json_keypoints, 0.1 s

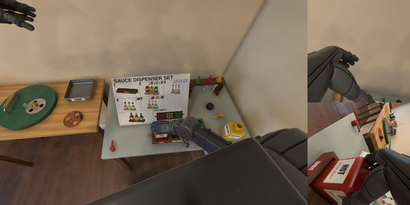R 364 -155 108, 42 -13 -90, 28 96 -1, 67, tips 12 2 105, 18 82 106, 4 80 105, -10 80 102, -23 80 90. L 561 143 611, 7 -81 -58, -99 -11 2, 81, tips 13 10 103, 18 -89 104, 3 -89 105, -11 -90 102, -24 -88 86. Base. Head -20 56. Camera 120 -24 767, 52 -19 -83, -34 -94 0
{"right": {"points": [313.4, -139.4, 215.2, 352.1, -196.7, 108.0, 376.3, -113.3, 107.3], "thumb": [12.5, 1.7, 104.7], "index": [18.1, 82.5, 105.8], "middle": [4.0, 79.8, 105.4], "ring": [-10.3, 80.3, 101.9], "little": [-23.1, 80.3, 89.7]}, "left": {"points": [552.3, 240.3, 680.8, 511.3, 137.9, 611.8, 611.3, 148.7, 609.6], "thumb": [12.6, 10.3, 103.3], "index": [17.7, -89.0, 104.3], "middle": [3.3, -89.5, 105.3], "ring": [-10.6, -90.1, 102.1], "little": [-23.6, -87.9, 85.7]}, "base": [0.0, 0.0, 0.000], "head": [-0.349, 0.976]}

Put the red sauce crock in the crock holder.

{"right": {"points": [313.2, -138.8, 209.8, 354.1, -189.0, 102.5, 374.1, -119.7, 102.0], "thumb": [13.6, 33.0, 101.7], "index": [17.9, 70.0, 107.9], "middle": [3.8, 72.7, 105.3], "ring": [-10.6, 76.1, 102.3], "little": [-23.3, 81.6, 89.6]}, "left": {"points": [552.0, 240.1, 681.0, 511.0, 137.8, 611.9, 611.0, 148.6, 609.7]}}
